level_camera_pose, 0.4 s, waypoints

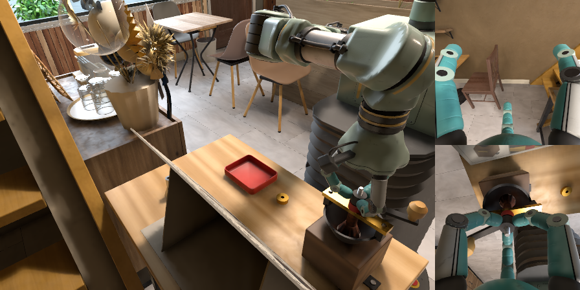R 214 372 352, 0 100 0, 6 0 100, 18, tips 0 -17 133, 15 8 133, -14 8 134. L 437 159 76, -74 7 -67, -63 -43 64, 142, tips 0 82 147, 71 -41 147, -71 -41 147. Base. Camera 540, -4 57 82, 100 7 0
R553593338500600500506500600018t500500500i500500500m500500500 L609540269426507433437457564142t500500500i500500500m500500500 B500500500

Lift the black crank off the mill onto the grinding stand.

R553592338500600500506500600001t500512491i485491487m516490487
